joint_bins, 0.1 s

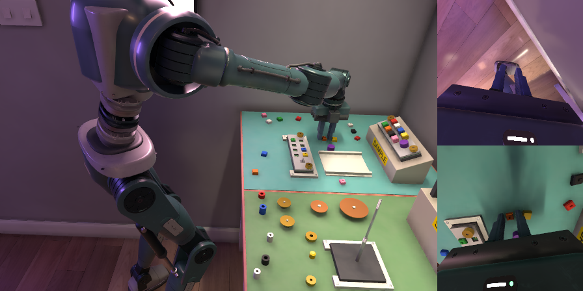R joints 73 23 -92 50 -97 73 -32, 590 -216 819, 0 0 -100, 87 -50 0, 24. L joints 6 2 147 26 163 22 139, -7 320 404, -3 -1 -100, 100 1 -3, 21. Torso joints 430. Base. Camera -250 -831 1454, 45 68 -57, 84 -54 1

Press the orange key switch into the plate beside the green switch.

128 128 128 128 128 128 128 15 128 128 128 128 128 128 128 48 128 128 128 128
